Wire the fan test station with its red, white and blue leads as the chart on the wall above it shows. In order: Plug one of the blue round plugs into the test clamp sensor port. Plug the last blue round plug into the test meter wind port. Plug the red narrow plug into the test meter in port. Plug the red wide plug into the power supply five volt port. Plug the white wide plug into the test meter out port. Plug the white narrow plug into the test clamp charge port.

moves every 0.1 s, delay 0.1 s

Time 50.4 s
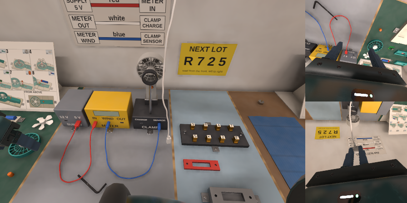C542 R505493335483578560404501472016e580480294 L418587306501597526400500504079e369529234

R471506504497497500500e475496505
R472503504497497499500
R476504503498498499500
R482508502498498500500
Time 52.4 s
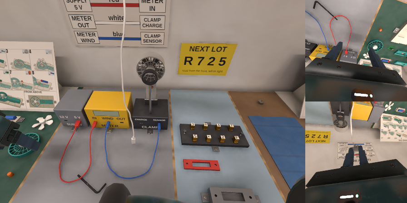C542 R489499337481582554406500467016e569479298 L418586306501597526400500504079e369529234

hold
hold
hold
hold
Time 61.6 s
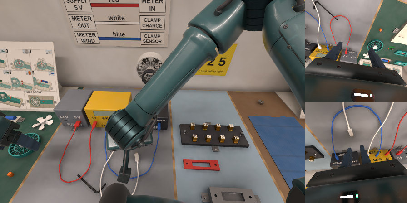C542 R489609319491590542402500480025e541507319 L418586306501597526400500504079e369529234

R508520490
R503511496
R501505498
hold
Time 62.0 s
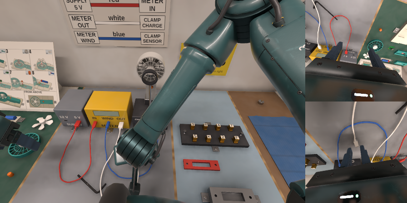C542 R491615316491591541402500479025e540511321 L418586306501597526400500504079e369529234

hold
hold
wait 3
R499505502
R498511504
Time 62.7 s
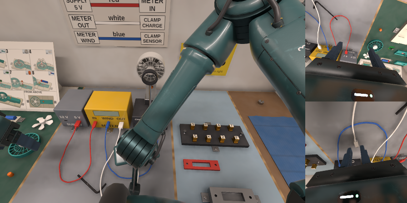C542 R491615316491591541402500479025e539512321 L418586306501597526400500504079e369529234

R499516503
R499517502
R500513501
R500507501
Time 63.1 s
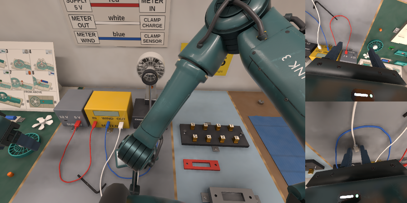C542 R490622317491591541402500479025e537518322 L418586306501597526400500504079e369529234

R500503500
R500502500
R500502500500500500500
hold
R500502500500500500475
hold
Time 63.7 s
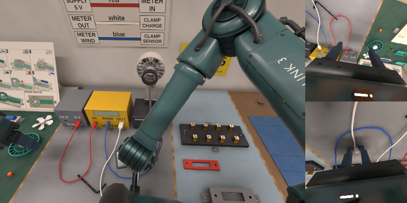C542 R490622317491591542402500479025e537518322 L418586306501597526400500504079e369529234

hold
hold
R500501500
R500496500
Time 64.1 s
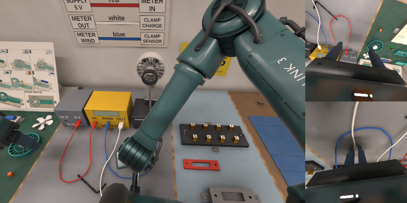C542 R490622317492590542402500479012e537518322 L418586306501597526400500504079e369529234

R500490502500501500500
R500480510500505500500
R502476519500509500500
R503482532501515500500e510486497
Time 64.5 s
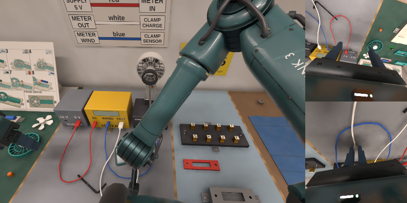C542 R490616320493590542401500484012e541512321 L418586306501597526400500504079e369529234

R504491540502518500500e507496500
R503498536501513500500e510508505
R502502527e514514508
R502502518e511511506
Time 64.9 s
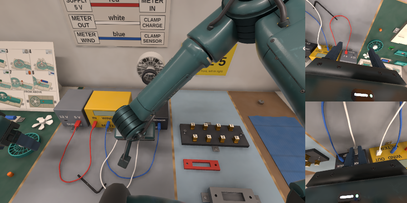C542 R492613335502590543400500505012e545514323 L418586306501597526400500504079e369529234

R501500512501500500500
R500500506
hold
hold
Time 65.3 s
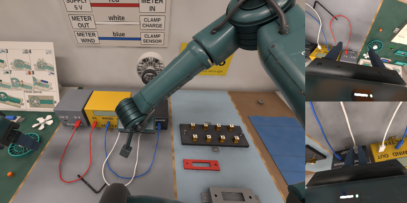C542 R492613339502590544400500505012e547516324 L418586306501597526400500504079e369529234

hold
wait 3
R499499505
R499499509
R500500509e504505502
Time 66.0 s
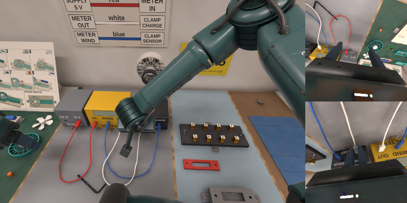C542 R492613341502590544400500505012e547516324 L418586306501597526400500504079e369529234

R501501508e507507503
R501500507e506508503
R501500508e506507503
R501500511e504505502
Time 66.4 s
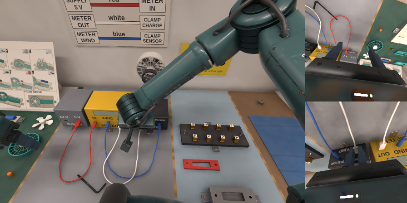C542 R492613343502590543400500504012e550519325 L418586306501597526400500504079e369528234

R501500512e503503501
R501500512
hold
hold
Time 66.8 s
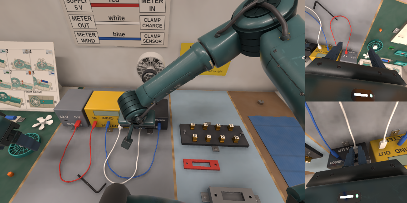C542 R492613345502591542400500504012e550519326 L418586306501597526400500504079e369529234

R500500503
R500500499
R500500498
hold
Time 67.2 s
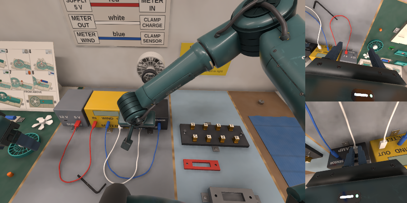C542 R492613344502590544400500505012e550519325 L418586306501597526400500504079e369528234

hold
R500499498500500500512
hold
hold
hold
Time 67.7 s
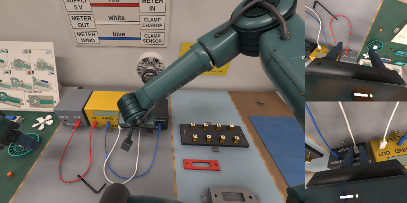C542 R492613344502590544400500505024e550519325 L418586306501597526400500504079e369529234

R500498499
R500494498
R500486494499500500540
R500476489499500500540
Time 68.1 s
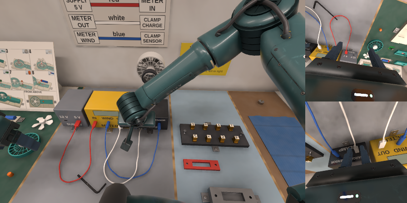C542 R492611343502590544400500505024e551517325 L418586306501597526400500504079e369529234

R502471480498500500540
R506472469495500500540
R508475462492500500538
R509476459491501500500
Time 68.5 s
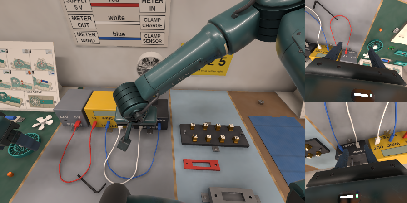C542 R494599332502592539400500504056e556509322 L418586306501597526400500504079e369529234

R508478461492501500500e511484493
R507481465493500500500e509486493
R506486473494500500500e508490495
R504491483496500500500
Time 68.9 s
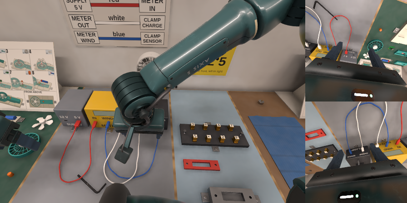C542 R497590316501596529400500504080e560503319 L418586306501597526400500504079e369528234

R502495491497500500500
R501498496
hold
hold
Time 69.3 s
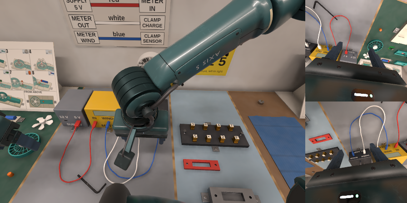C542 R498588312501597526400500504080e561502319 L418586306501597526400500504079e369529234

hold
hold
hold
hold
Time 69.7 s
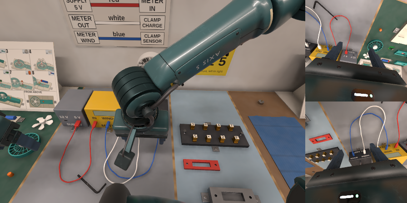C542 R498588312501597526400500505080e561502319 L418586306501597526400500504079e369529234

hold
hold
hold
hold
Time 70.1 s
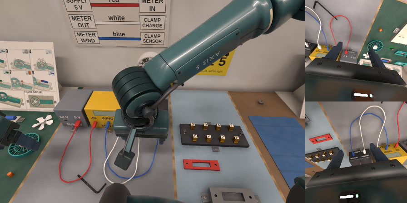C542 R498588312501597526400500505080e561502319 L418586306501597526400500504079e369529234

done
